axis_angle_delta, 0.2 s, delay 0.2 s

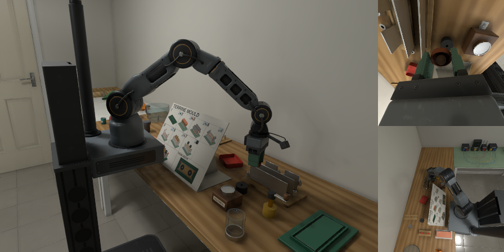R 439 -366 962, 0 -1 -100, -91 -41 0, 41. Base. Camera -201 -940 1364, 49 82 -31, 86 -51 2

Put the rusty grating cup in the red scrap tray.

position: 8.4 3.6 -0.1; rotation: -0.02 -0.02 1.00 9.7; gripper: 3.2
base: 0.0 0.0 0.0
